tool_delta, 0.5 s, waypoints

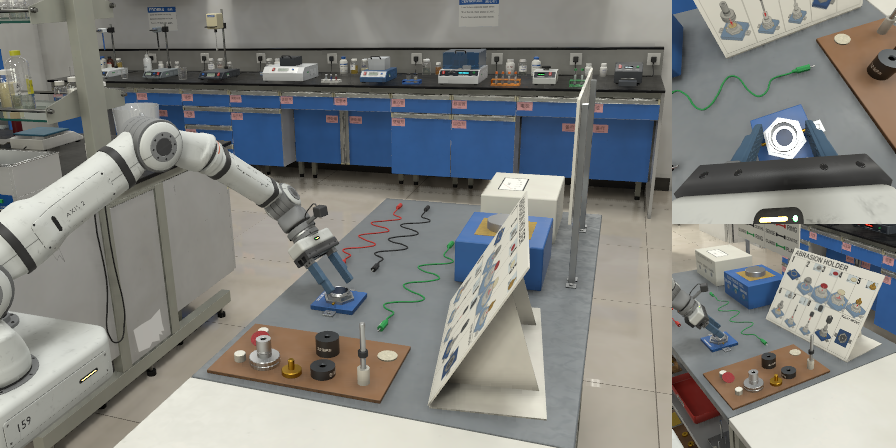R -17 625 1447, 55 73 -40, -59 0 -81, 60. Base. Camera 677, -1 32 95, 100 4 0

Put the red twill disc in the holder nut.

R507630482480467555497 B500500500
